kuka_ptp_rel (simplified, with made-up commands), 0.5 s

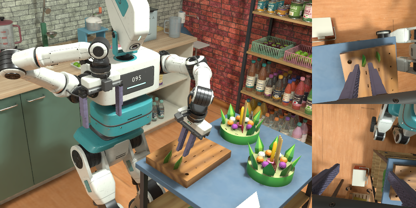R joints -12 124 49 116 -44 101 -131, 303 -277 1107, 0 0 -100, 0 100 0, 128. L joints 107 -10 -105 40 -53 101 -36, 488 -49 969, -25 -2 -97, -96 -7 25, 22. Torso joints 292. Base. Camera 1262 -897 1752, -66 60 -46, 66 75 3

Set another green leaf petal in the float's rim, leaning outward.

R: PTP_REL {A1 -0.01, A2 -0.09, A3 -0.05, A4 0.14, A5 -0.08, A6 -0.08, A7 0.04}
L: PTP_REL {A1 -2.20, A2 2.58, A3 -1.76, A4 7.89, A5 -0.52, A6 -6.00, A7 3.07}
